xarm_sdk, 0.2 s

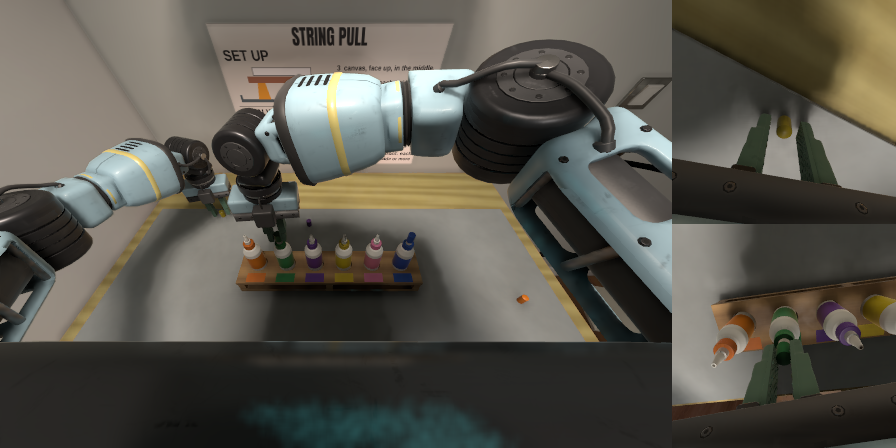R 409 123 1033, -1 1 -100, 10 -100 -1, 14. L 607 362 891, 1 1 -100, 26 -97 -1, 28. Base. Head 0 50. Camera 127 0 1408, 64 0 -77, 0 -100 0
right.set_servo_cartesian([408.5, 122.9, 1032.9, -179.6, 0.4, 5.6])
right.set_gripper_position(108)
left.set_servo_cartesian([607.3, 362.0, 891.4, -179.6, -0.6, 14.8])
left.set_gripper_position(214)
base.move(0.0, 0.0, 0.0)
head.move(0.1, 50.4)

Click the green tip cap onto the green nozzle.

right.set_servo_cartesian([408.6, 123.0, 1019.9, -179.7, 0.7, 5.7])
right.set_gripper_position(0)
left.set_servo_cartesian([606.8, 362.3, 888.6, -179.6, -0.5, 14.8])
base.move(-0.2, -0.2, 0.0)
